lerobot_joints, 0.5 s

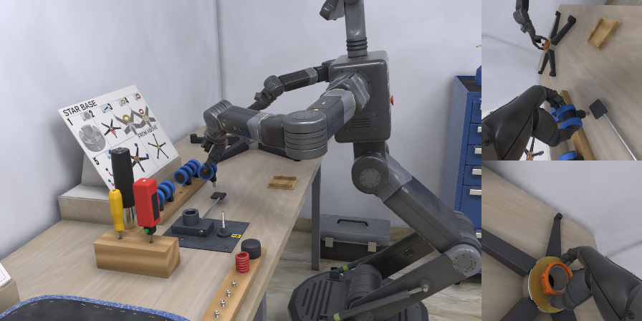R joints 79 71 -84 117 45 -69 73, 488 -337 73, 0 0 -100, 96 -30 0, 67, tips 15 7 124, 23 89 125, 7 88 125, -10 43 56, -22 42 51. L joints 63 81 -60 117 104 -49 -68, 445 290 129, 45 3 -89, -6 100 0, 41, tips 15 -19 124, 24 -74 125, 6 -74 125, -10 -43 56, -22 -42 51. Torso joints 225. Base. Camera -66 1529 591, 30 -90 -32, -95 -30 -4
{"right_j1.pos": 79.1, "right_j2.pos": 70.8, "right_j3.pos": -84.0, "right_j4.pos": 117.2, "right_j5.pos": 45.0, "right_j6.pos": -69.1, "right_j7.pos": 72.6, "right_grip.pos": 69, "right_thumb_x.pos": 15.0, "right_thumb_y.pos": 7.0, "right_thumb_z.pos": 124.4, "right_index_x.pos": 23.2, "right_index_y.pos": 89.2, "right_index_z.pos": 125.2, "right_middle_x.pos": 6.9, "right_middle_y.pos": 87.9, "right_middle_z.pos": 125.1, "right_ring_x.pos": -10.0, "right_ring_y.pos": 42.9, "right_ring_z.pos": 55.7, "right_little_x.pos": -21.8, "right_little_y.pos": 41.6, "right_little_z.pos": 51.0, "left_j1.pos": 63.1, "left_j2.pos": 81.1, "left_j3.pos": -59.6, "left_j4.pos": 117.0, "left_j5.pos": 103.7, "left_j6.pos": -49.1, "left_j7.pos": -68.1, "left_grip.pos": 42, "left_thumb_x.pos": 15.1, "left_thumb_y.pos": -18.7, "left_thumb_z.pos": 124.4, "left_index_x.pos": 23.8, "left_index_y.pos": -74.3, "left_index_z.pos": 125.4, "left_middle_x.pos": 5.8, "left_middle_y.pos": -74.3, "left_middle_z.pos": 125.1, "left_ring_x.pos": -9.8, "left_ring_y.pos": -43.0, "left_ring_z.pos": 55.6, "left_little_x.pos": -21.9, "left_little_y.pos": -41.9, "left_little_z.pos": 50.5, "t1.pos": 224.7, "forward.pos": 0.0, "left.pos": 0.0, "turn_left.pos": 0.0}

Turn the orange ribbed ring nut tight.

{"right_j1.pos": 79.9, "right_j2.pos": 55.5, "right_j3.pos": -82.5, "right_j4.pos": 109.7, "right_j5.pos": 46.0, "right_j6.pos": -104.6, "right_j7.pos": 114.4, "right_grip.pos": 54, "right_thumb_x.pos": 16.8, "right_thumb_y.pos": 27.9, "right_thumb_z.pos": 122.5, "right_index_x.pos": 23.4, "right_index_y.pos": 77.2, "right_index_z.pos": 125.1, "right_middle_x.pos": 6.0, "right_middle_y.pos": 78.3, "right_middle_z.pos": 124.2, "right_ring_x.pos": -10.1, "right_ring_y.pos": 43.3, "right_ring_z.pos": 55.4, "right_little_x.pos": -21.1, "right_little_y.pos": 40.8, "right_little_z.pos": 51.9, "left_j1.pos": 63.2, "left_j2.pos": 81.1, "left_j3.pos": -59.5, "left_j4.pos": 117.1, "left_j5.pos": 103.8, "left_j6.pos": -49.2, "left_j7.pos": -68.0, "left_grip.pos": 27, "left_thumb_x.pos": 18.4, "left_thumb_y.pos": -56.6, "left_thumb_z.pos": 111.4, "left_index_x.pos": 22.4, "left_index_y.pos": -54.5, "left_index_z.pos": 120.4, "left_middle_x.pos": 5.2, "left_middle_y.pos": -55.6, "left_middle_z.pos": 118.3, "left_ring_x.pos": -9.9, "left_ring_y.pos": -43.2, "left_ring_z.pos": 55.3, "left_little_x.pos": -21.2, "left_little_y.pos": -41.1, "left_little_z.pos": 51.0, "t1.pos": 224.0, "forward.pos": 0.0, "left.pos": 0.1, "turn_left.pos": 0.0}
